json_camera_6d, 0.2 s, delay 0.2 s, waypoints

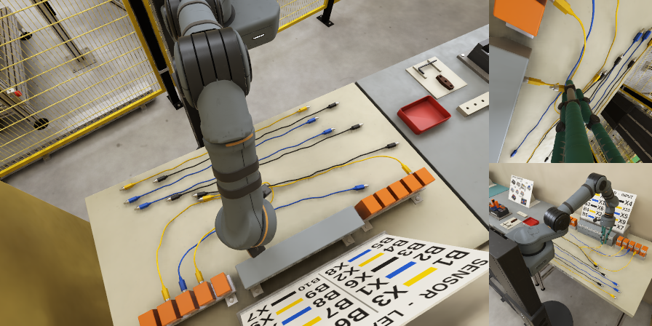R -32 166 721, -13 24 96, -99 5 -14, 19. Base. Camera 1683, -4 -45 -89
{"arm": {"position": [-0.032, 0.166, 0.721], "rotation": [0.078, 0.969, -0.234, -0.989, 0.046, -0.142], "gripper": 0.019}, "base": [0.000, 0.000, 0.000]}

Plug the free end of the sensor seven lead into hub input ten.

{"arm": {"position": [-0.037, 0.201, 0.739], "rotation": [-0.087, 0.967, -0.241, -0.991, -0.108, -0.075], "gripper": 0.010}, "base": [0.000, -0.001, 0.000]}
